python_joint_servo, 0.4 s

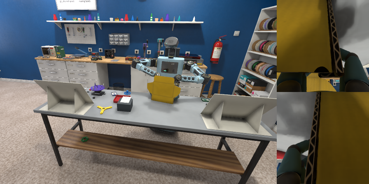R joints 98 35 -111 115 50 -72 5, 527 -104 27, 61 -5 -79, 6 100 -1, 3, tips 18 -11 127, 19 9 127, -19 8 128, -19 -11 129. L joints 69 39 -77 112 43 -81 -22, 541 103 29, 56 -4 -82, 7 100 -1, 3, tips 18 12 128, 19 -7 128, -19 -8 128, -19 12 130. Torso joints 543. Base. Camera 1760 104 637, -87 -26 -42, -30 96 2
right.servo_j([1.717, 0.616, -1.943, 2.010, 0.866, -1.253, 0.083])
right.gripper.move(0.003)
right.move_thumb(0.018, -0.011, 0.127)
right.move_index(0.019, 0.009, 0.127)
right.move_middle(-0.019, 0.008, 0.128)
right.move_ring(-0.019, -0.011, 0.129)
left.servo_j([1.196, 0.682, -1.349, 1.949, 0.743, -1.409, -0.392])
left.gripper.move(0.003)
left.move_thumb(0.018, 0.012, 0.128)
left.move_index(0.019, -0.007, 0.128)
left.move_middle(-0.019, -0.008, 0.128)
left.move_ring(-0.019, 0.012, 0.130)
torso.move(0.543)
base.move(0.000, 0.000, 0.000)

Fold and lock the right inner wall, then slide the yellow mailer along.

right.servo_j([1.700, 0.601, -2.030, 2.072, 0.625, -1.285, 0.249])
right.gripper.move(0.000)
right.move_thumb(0.018, 0.000, 0.123)
right.move_index(0.019, -0.007, 0.118)
right.move_middle(-0.019, -0.014, 0.116)
right.move_ring(-0.019, 0.012, 0.117)
left.servo_j([1.200, 0.676, -1.345, 1.934, 0.762, -1.412, -0.405])
left.gripper.move(0.000)
left.move_thumb(0.018, -0.006, 0.119)
left.move_index(0.019, 0.021, 0.106)
left.move_middle(-0.019, 0.015, 0.115)
left.move_ring(-0.019, -0.014, 0.116)
torso.move(0.541)
